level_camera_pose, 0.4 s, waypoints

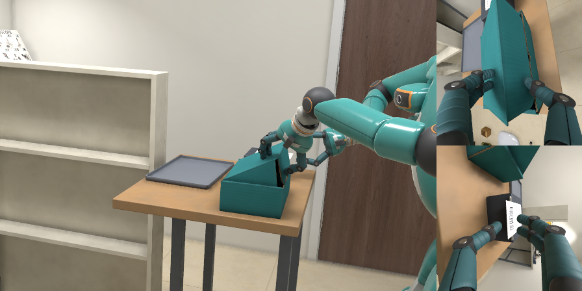R 273 360 1493, -93 35 -7, -36 -93 10, 25, tips 0 -21 145, 12 21 147, -12 20 146. L 168 318 1206, -26 75 62, 77 54 -33, 49, tips 0 34 145, 12 -31 146, -12 -34 146. Base. Camera 447, 1 23 97, 100 -5 0
R568590623407535493464407510025t500500500i500500500m500500500 L542579551474575562577554467049t500500500i500500500m500500500 B500500500

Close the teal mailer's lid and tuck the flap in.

R565591623407535493464407510025m500501500 L547585550482578560582545465042t500495500i500503500m500504500
